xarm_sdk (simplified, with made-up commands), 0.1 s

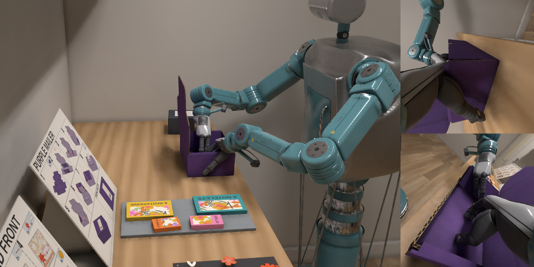R 498 -125 17, 0 0 -100, 17 99 0, 46, tips 15 16 124, 21 77 125, 4 78 125. L 518 8 34, 68 -14 -72, 11 99 -10, 45, tips 15 8 123, 22 -52 125, 5 -53 124. Base. Camera 763 1417 627, -15 -93 -32, -99 15 2
right.set_servo_cartesian([498.0, -125.5, 17.4, 179.9, 0.1, 170.1])
right.set_gripper_position(407)
right.move_thumb(15.3, 16.2, 123.9)
right.move_index(21.4, 76.7, 125.3)
right.move_middle(4.1, 77.5, 125.4)
left.set_servo_cartesian([518.1, 7.9, 33.8, -172.4, 43.3, 179.2])
left.set_gripper_position(402)
left.move_thumb(15.1, 7.9, 122.9)
left.move_index(21.6, -52.2, 124.8)
left.move_middle(5.0, -52.9, 123.6)
base.move(0.0, 0.0, 0.0)

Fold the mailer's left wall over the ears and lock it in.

right.set_servo_cartesian([497.0, -128.1, 9.4, 181.0, -0.4, 170.1])
right.set_gripper_position(413)
right.move_thumb(15.3, 16.1, 123.8)
right.move_index(21.8, 78.3, 125.5)
right.move_middle(4.4, 78.3, 126.1)
left.set_servo_cartesian([518.8, 9.2, 25.3, -175.1, 43.9, 179.3])
left.set_gripper_position(385)
left.move_thumb(16.0, 6.5, 124.0)
left.move_index(21.2, -50.3, 123.9)
left.move_middle(4.8, -52.8, 122.8)
base.move(0.0, 0.1, 0.0)
